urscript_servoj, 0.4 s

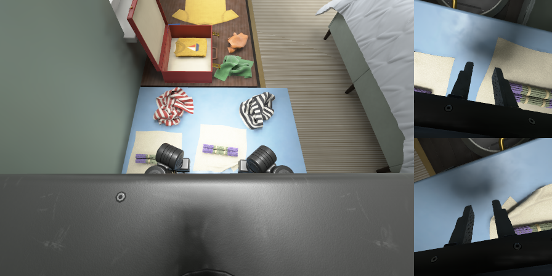R joints -18 -9 4 116 -48 -99 46, 272 -180 866, 0 0 -100, 9 100 0, 30. L joints -8 11 -42 112 18 -100 23, 284 124 867, 0 0 -100, 3 100 0, 31. Torso joints 945. Base. Head 0 66. Camera 109 0 1618, 41 0 -91, 0 -100 0
servoj([-0.3215, -0.1544, 0.0679, 2.0196, -0.8315, -1.7365, 0.8042]) # right
rq_move(186) # right
servoj([-0.1326, 0.1980, -0.7282, 1.9615, 0.3218, -1.7418, 0.3998]) # left
rq_move(184) # left
set_torso([0.945])
set_base([0.000, 0.000, 0.0000])
set_head([-0.0015, 1.1529])

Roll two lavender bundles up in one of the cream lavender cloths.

servoj([-0.3207, -0.1511, 0.0659, 2.0177, -0.8345, -1.7354, 0.8066]) # right
servoj([-0.1311, 0.1870, -0.7283, 1.9571, 0.3021, -1.7410, 0.3520]) # left
set_base([0.000, 0.000, 0.0001])
